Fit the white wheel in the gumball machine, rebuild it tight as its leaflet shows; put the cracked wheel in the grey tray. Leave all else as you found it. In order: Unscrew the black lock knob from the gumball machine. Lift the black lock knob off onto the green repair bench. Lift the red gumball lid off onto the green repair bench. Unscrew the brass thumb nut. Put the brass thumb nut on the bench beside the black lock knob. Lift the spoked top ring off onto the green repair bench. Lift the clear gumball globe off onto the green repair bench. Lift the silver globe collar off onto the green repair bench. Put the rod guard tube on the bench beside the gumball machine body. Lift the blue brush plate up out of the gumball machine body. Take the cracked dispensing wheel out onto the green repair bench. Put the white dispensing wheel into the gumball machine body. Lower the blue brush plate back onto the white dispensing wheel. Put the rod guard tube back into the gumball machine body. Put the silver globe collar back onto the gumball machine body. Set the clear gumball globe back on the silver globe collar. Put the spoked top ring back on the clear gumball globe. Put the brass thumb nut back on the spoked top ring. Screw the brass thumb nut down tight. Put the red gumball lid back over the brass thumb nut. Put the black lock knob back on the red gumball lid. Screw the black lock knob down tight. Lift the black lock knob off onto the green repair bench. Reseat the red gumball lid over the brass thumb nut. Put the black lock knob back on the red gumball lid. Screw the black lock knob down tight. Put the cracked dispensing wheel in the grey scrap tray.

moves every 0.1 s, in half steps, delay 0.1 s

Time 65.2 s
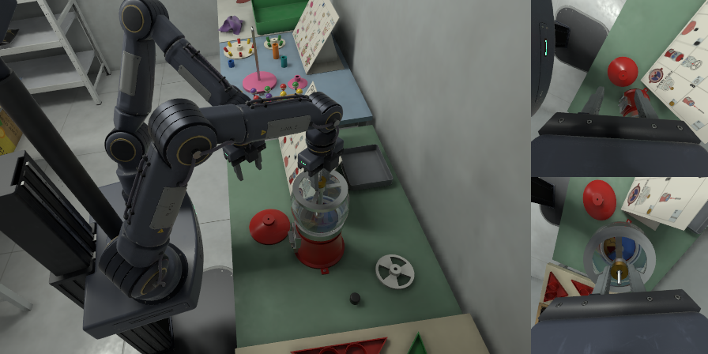C550 R518684397500600500563500577030e456599356 L469699423500600500582500558056e417595461

R496498499501396502500
R496498499501394502500
R496496499500396500500
R495496497500394500500
R495496497500398500500
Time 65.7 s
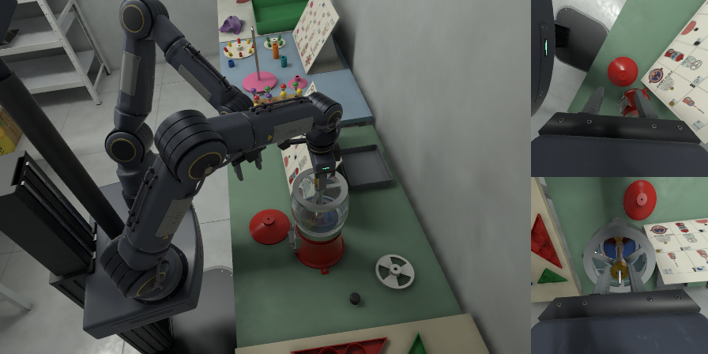C550 R518684397500600500471500596030e460600350 L469699423500600500582500558056e417595461

R497496499500396500500
R497496499500396500500
R497496499500396500500
R497496499500396500500
R497496499500394500500
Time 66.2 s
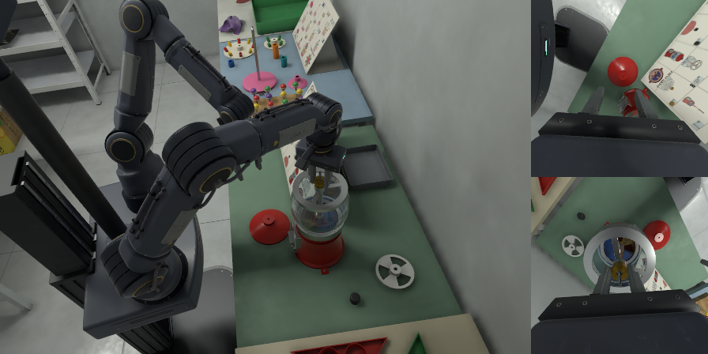C550 R518684397500600500404500529029e464602344 L469699423500600500582500558056e417595461

R497496499500396500500
R497496499500394500500
R497494499500394500500
R496494499500394500500
R496494499500396500500
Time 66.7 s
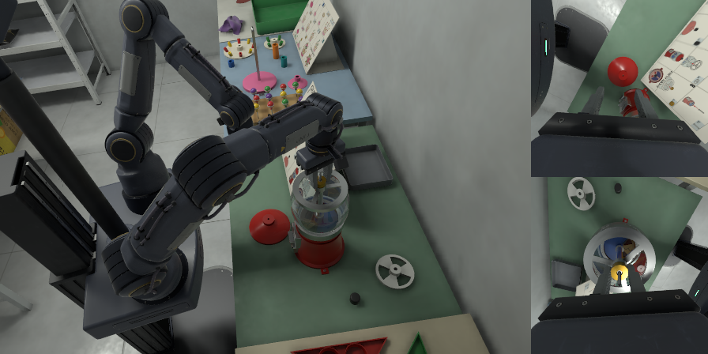C550 R518684397500600500423500436029e468605340 L469699423500600500582500558056e417595461

R496494499500396500500
R496494499500396500500
R496494499500394500500
R496494499500394500500
R495494497500396500500
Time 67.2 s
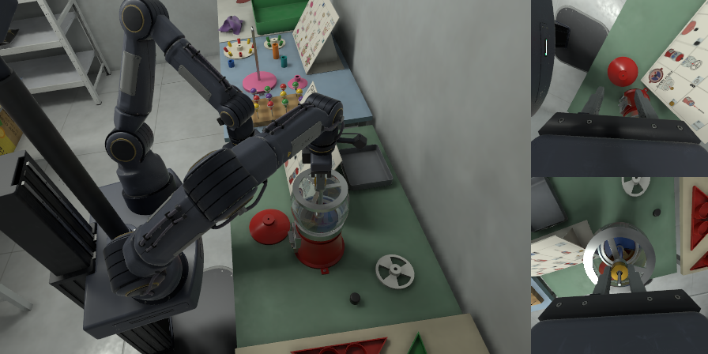C550 R518684397500600500499500400029e471608336 L469699423500600500582500558056e417595461

R495494497500402500500
R495494497500440500500
R495494497500476500500
hold
hold
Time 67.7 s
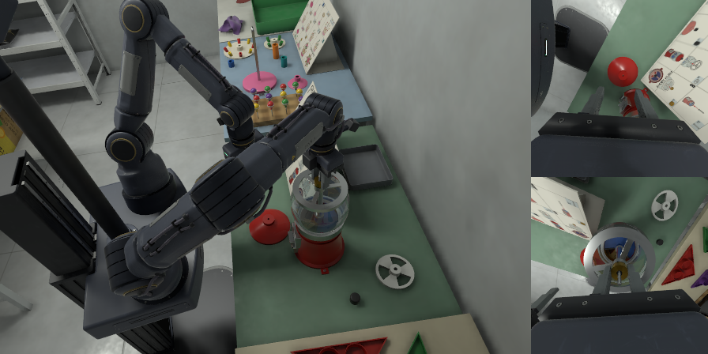C550 R518684397500600500554500416029e474610334 L469699423500600500582500558056e417595461

R497498499500500500500
hold
hold
hold
R497498499500500500500
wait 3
R497498499500500500512
R497496499500502500500
R497494497500512500500
R495494497500548500500
